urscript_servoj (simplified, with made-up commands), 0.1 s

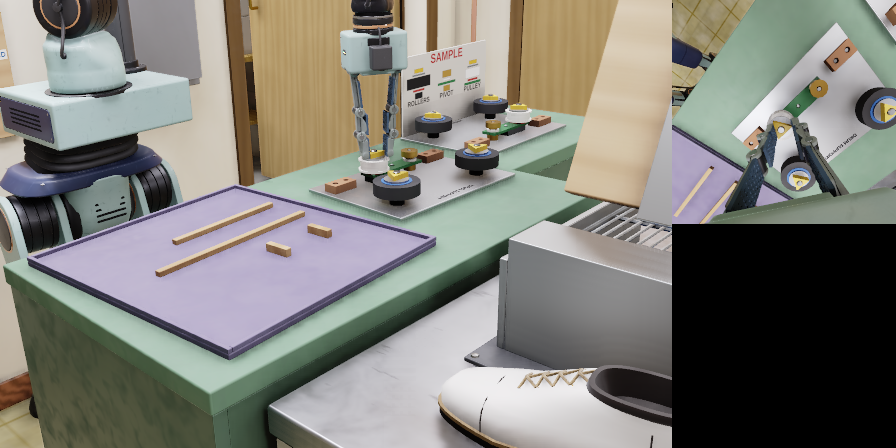R joints -33 36 -3 99 3 45 61, 472 264 73, 1 0 -100, 53 85 0, 27. Torso joints 428. Base. Camera 1318 -659 417, -67 65 -36, 71 71 -4
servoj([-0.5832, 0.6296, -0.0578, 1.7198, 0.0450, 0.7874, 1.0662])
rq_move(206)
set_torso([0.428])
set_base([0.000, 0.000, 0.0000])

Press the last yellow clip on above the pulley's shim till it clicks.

servoj([-0.5836, 0.6294, -0.0580, 1.7169, 0.0442, 0.7927, 1.0658])
rq_move(225)
